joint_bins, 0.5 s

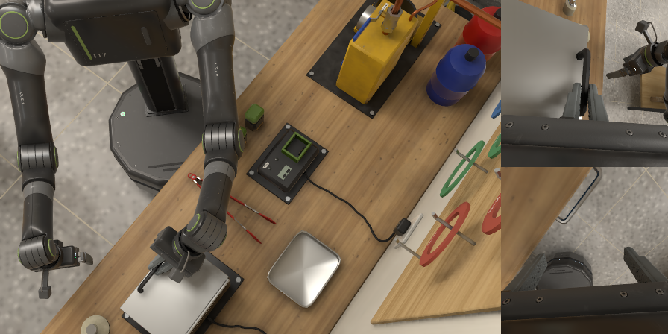R joints 48 11 68 13 -115 8, 641 -235 8, 0 0 -100, 0 -100 0, 110. L joints 67 8 59 50 -98 -9, 711 30 196, 17 -65 -74, -64 -65 41, 10. Torso joints 705. Camera 897 225 1418, -31 4 -95, 14 99 0

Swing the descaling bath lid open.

128 128 127 128 129 128 255 149 141 126 118 134 114 18 128
